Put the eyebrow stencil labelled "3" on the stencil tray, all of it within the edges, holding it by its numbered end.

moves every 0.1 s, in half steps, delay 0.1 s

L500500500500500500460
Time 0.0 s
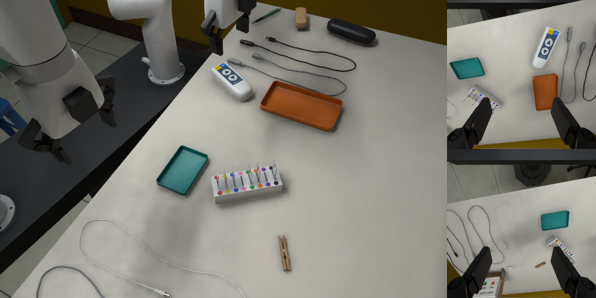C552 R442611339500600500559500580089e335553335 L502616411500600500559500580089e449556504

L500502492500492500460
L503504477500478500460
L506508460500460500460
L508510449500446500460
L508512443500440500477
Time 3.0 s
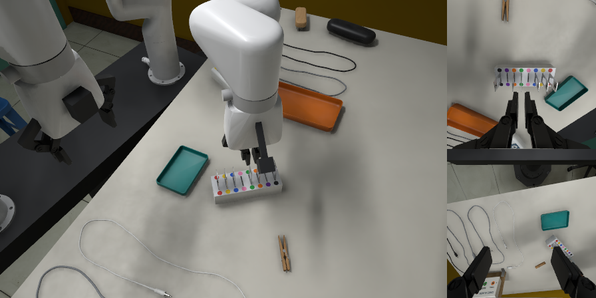C552 R442611339500600500559500580089e335553335 L512640351500600500402500482010e459560442

L501534499
L500544500
L503532497
L500526500
L499524499
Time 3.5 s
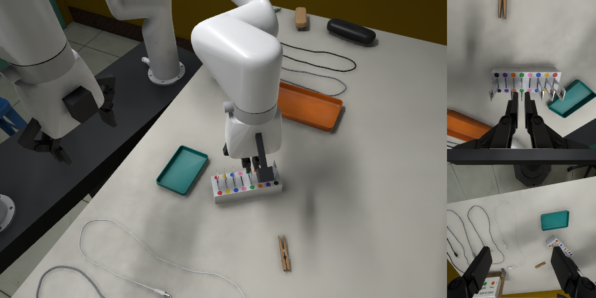C552 R442611339500600500559500580089e335553335 L512648350500600500402500482010e459561440

hold
hold
hold
L501500501500500500490
hold
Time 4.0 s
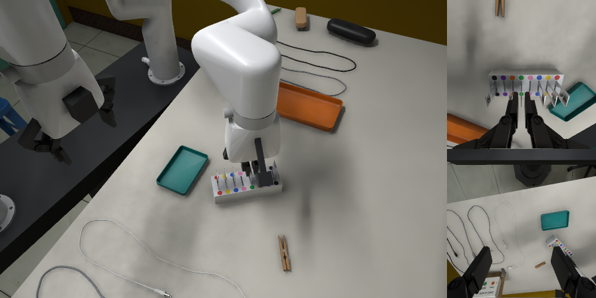C552 R442611339500600500559500580089e335553335 L512650350500600500402500482007e459562439

hold
L500500500
L500498500
L500484500
L500466500
L500446500
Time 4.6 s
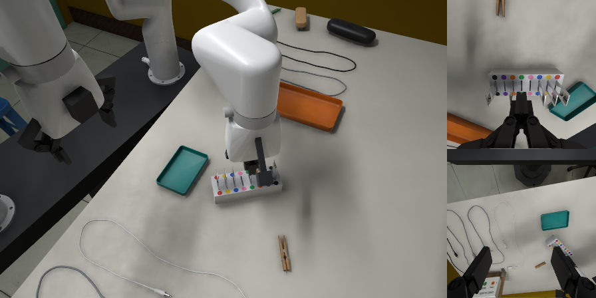C552 R442611339500600500559500580089e335553335 L512649351500600500402500482000e459562440

L500438500
L504432507496492507500
L506430514490484516500
L504434527483476523500
L493444533482474524500
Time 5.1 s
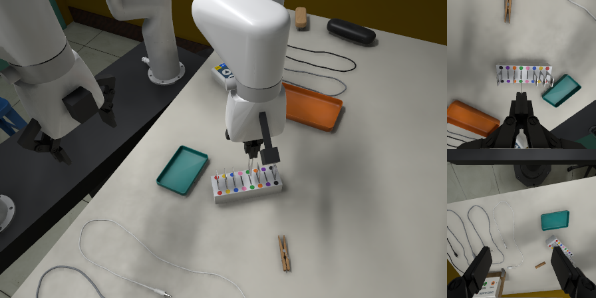C552 R442611339500600500559500580089e335553335 L512634352496600496403495477000e459559444

L476458535482474524500
L463472537482474527500
L452492534482474527500
L446506528483474525500
L441516523482474524500
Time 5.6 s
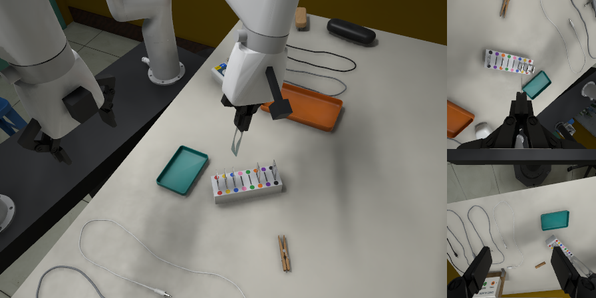C552 R442611339500600500559500580089e335553335 L505625361477594476415468458000e456552463

L441522520482474524500
L442528518480472525500
L443532514482474524500
L442540513482474524500
L443542511482474524500
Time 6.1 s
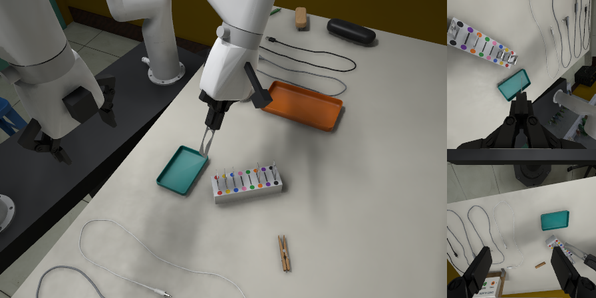C552 R442611339500600500559500580089e335553335 L492631365467584457433447448000e453551475

L446550511480472525500
L451556510480472525500
L453566510482474524500
L462568510482474524500
L473564510484476521500
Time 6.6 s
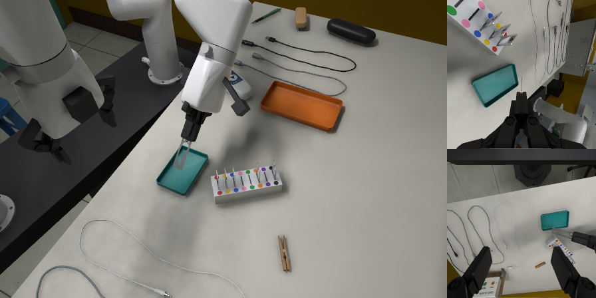C552 R442611339500600500559500580089e335553335 L478643367463568437459427446000e451551482

L486554508487480516500
L496530504
L499514501497496503500
hold
hold
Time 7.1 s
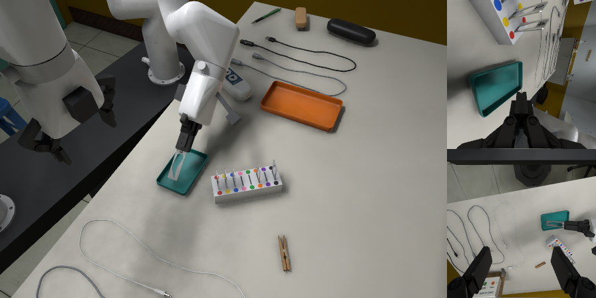C552 R442611339500600500559500580089e335553335 L475654369465557426475418448000e452551478

L500498500
L500504500
L503516500500500503500
L503526500
L503522500
L500514500
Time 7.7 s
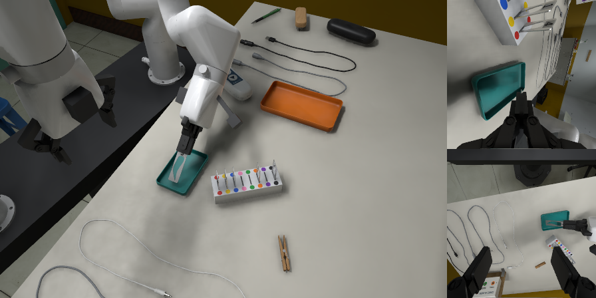C552 R442611339500600500559500580089e335553335 L475657369464557426476418448000e453551473

L501508501
hold
hold
hold
L500500500500500500514
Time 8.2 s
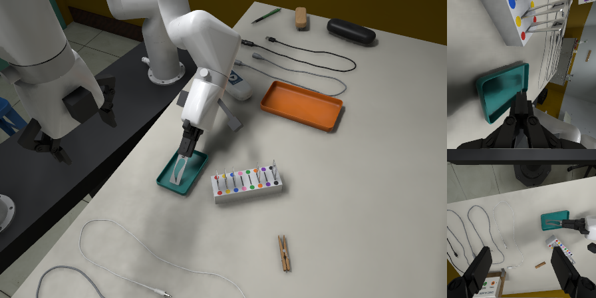C552 R442611339500600500559500580089e335553335 L475659369464557426476418448000e453551473

hold
hold
hold
L500502500501500499500
L499512499511500494500
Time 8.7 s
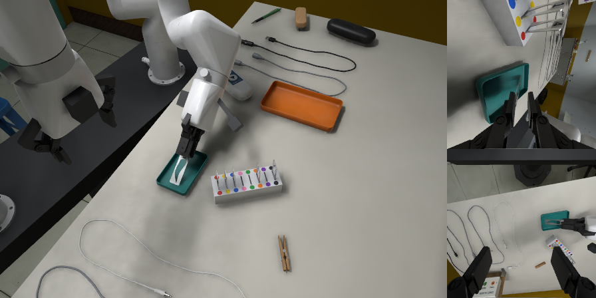C552 R442611339500600500559500580089e335553335 L475659369465557426476418448020e453551473

L499522499520502489500
L497526500525502486500
L500524503528500486500
L501514504528500486500
L506504508525500486500
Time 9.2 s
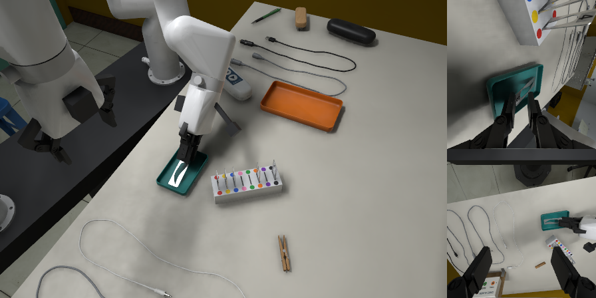C552 R442611339500600500559500580089e335553335 L475664369470573439468431434020e453551470

L510486518516498490500
L511468525507498496500
L517438534e497500585
L518414535
L517394534
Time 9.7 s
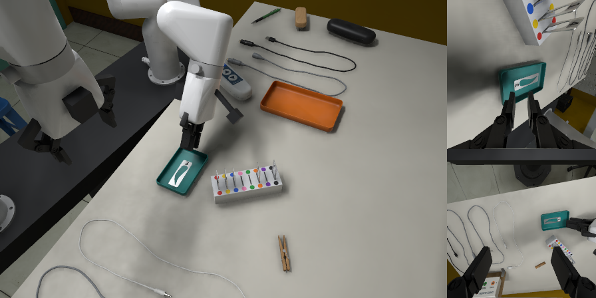C552 R442611339500600500560500580089e335553335 L478653375475580445465440428020e451551485

L514392531
L510408521
L507436513501502501500
L503466506
hold
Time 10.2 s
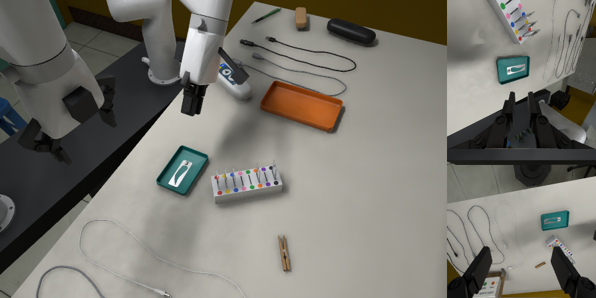C552 R442611339500600500559500580089e335553335 L480634380474580446465440428020e445554499

hold
hold
hold
hold
hold
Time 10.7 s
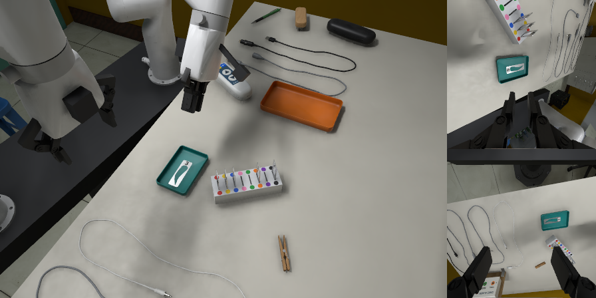C552 R442611339500600500559500580089e335553335 L481633380474580446465440428020e445554500

hold
hold
hold
hold
hold
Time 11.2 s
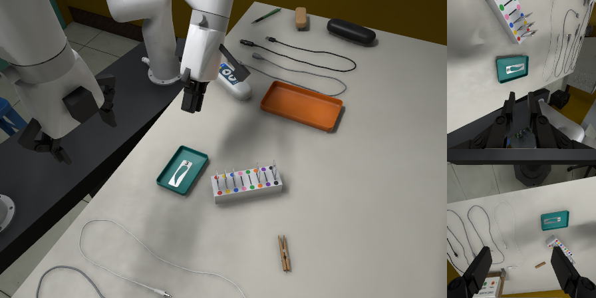C552 R442611339500600500559500580089e335553335 L481633380474580446465440428020e445554500

done
